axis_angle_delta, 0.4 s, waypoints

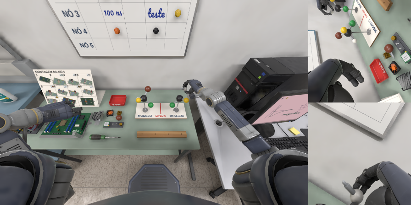R 615 -220 1001, 45 27 -85, 87 9 49, 21, tips 15 29 124, 24 65 125, 6 65 125, -10 42 56, -22 41 51. L 385 419 1072, 64 31 -71, -31 94 14, 47, tips 15 -16 124, 23 -78 125, 7 -78 125, -10 -41 66, -22 -39 60. Base. Head 0 53. Camera 107 0 1512, 61 0 -80, 0 -100 0

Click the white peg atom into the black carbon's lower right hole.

right position: -1.1 -2.9 -7.6; rotation: 0.80 -0.56 -0.20 7.7; gripper: 0.6; thumb: 0.1 1.3 -0.4; index: -0.1 -0.8 -0.2; middle: 0.0 -0.5 -0.1; ring: 0.0 0.0 0.0; little: 0.0 0.0 0.0
left position: 0.0 0.0 0.0; rotation: -0.93 0.21 0.31 0.1; gripper: 4.7; thumb: 0.0 0.0 0.0; index: 0.0 0.0 0.0; middle: 0.0 0.1 0.0; ring: 0.0 0.0 0.0; little: 0.0 0.0 0.0
base: 0.0 0.0 0.0
